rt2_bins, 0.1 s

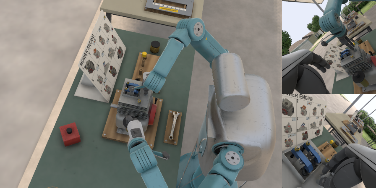R 461 -78 1029, 0 0 -100, 12 -99 0, 9, tips 15 34 124, 21 58 125, 4 60 125. L 479 211 1128, 13 -32 -94, -35 87 -34, 82, tips 15 2 125, 21 -96 126, 4 -96 125. Base. Camera 459 779 2169, 1 -59 -81, -99 -14 9

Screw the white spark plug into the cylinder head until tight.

0 128 128 128 128 128 171 223 128 128 128 128 129 128 128 128 128 128 128 128 128 128 128 36 128 128 128 128 128 128 128 128 128 128 128 128
